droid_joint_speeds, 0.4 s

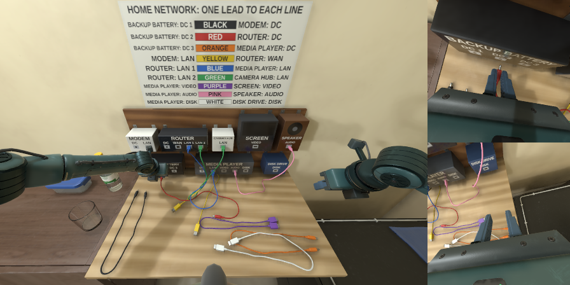R joints 40 84 -42 130 63 -70 47, 424 -343 217, 50 0 -87, 0 -100 0, 30. L joints 84 38 -116 79 60 -41 63, 618 251 58, 51 1 -86, 2 -100 0, 10. Torso joints 493. Base. Head 0 34. Camera 118 0 589, 83 0 -56, 0 -100 0

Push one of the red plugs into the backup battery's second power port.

[0.00, 0.00, 0.00, 0.00, 0.00, 0.00, 0.00, 0.73, -0.02, -0.06, 0.02, -0.16, 0.17, 0.01, -0.18, 1.00, 0.000, 0.000, 0.000, 0.000, 0.00, 0.00]
